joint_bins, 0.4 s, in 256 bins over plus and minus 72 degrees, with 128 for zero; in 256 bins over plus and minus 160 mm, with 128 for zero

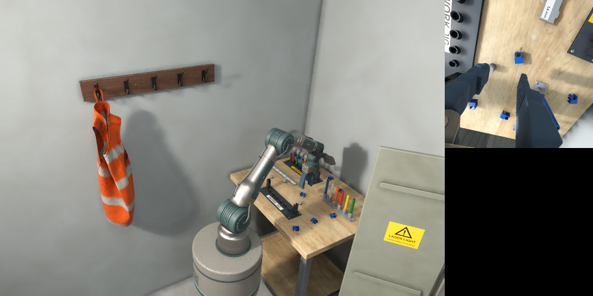R joints -26 40 81 0 58 102, 606 279 108, 1 1 -100, 97 23 1, 54. Torso joints 192. Base. Camera -337 -1052 1218, 25 84 -49, 96 -29 0

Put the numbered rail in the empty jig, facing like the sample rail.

124 129 123 129 133 111 153 128 128 128 128
